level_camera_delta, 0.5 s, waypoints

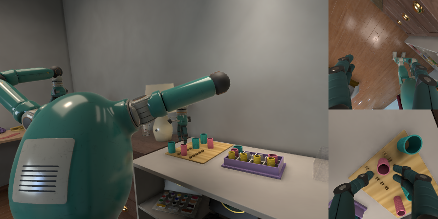R 87 309 1059, 0 100 2, -17 -2 99, 43, tips 0 -30 145, 12 29 147, -12 29 146. L -642 104 1173, 0 100 0, 99 0 -17, 126, tips 0 75 145, 12 -74 147, -12 -74 147. Base. Camera 404, -1 12 99, 100 7 0

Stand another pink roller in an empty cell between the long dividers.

R500519499500500500490t500505500i500493500m500494500 L500500500 B500500500
